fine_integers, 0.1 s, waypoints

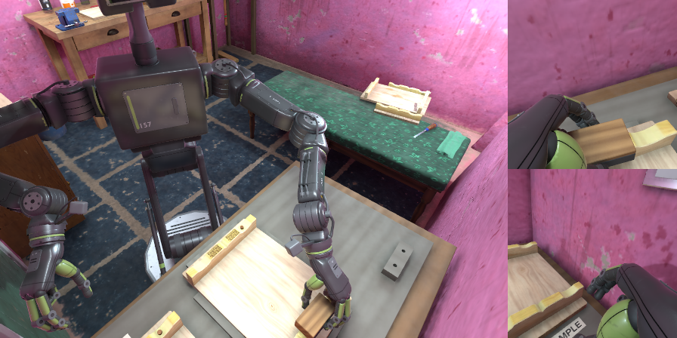R 564 -244 177, 41 30 -86, 84 -50 22, 56, tips 15 11 124, 23 82 125, 7 82 126, -10 40 66, -22 39 60. L 713 242 98, 25 -38 -89, -84 -54 -1, 44, tips 12 -15 124, 24 -74 125, 7 -76 125, -10 -43 56, -22 -42 51. Base. Camera 910 18 797, -68 24 -69, 32 95 1
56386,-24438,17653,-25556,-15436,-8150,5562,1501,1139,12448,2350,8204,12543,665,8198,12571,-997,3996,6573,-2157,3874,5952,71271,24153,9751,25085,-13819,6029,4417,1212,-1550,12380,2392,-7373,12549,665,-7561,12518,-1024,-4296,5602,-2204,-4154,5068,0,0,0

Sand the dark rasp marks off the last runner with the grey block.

56340,-24321,17725,-25573,-15569,-8152,5599,1516,1118,12447,2355,8236,12559,669,8192,12575,-998,4000,6589,-2159,3922,5975,70237,25985,9450,25098,-13800,6012,2903,1432,-4462,11709,2176,-5887,12214,594,-6216,12145,-1058,-4242,5581,-2170,-4153,5060,10,-9,-2
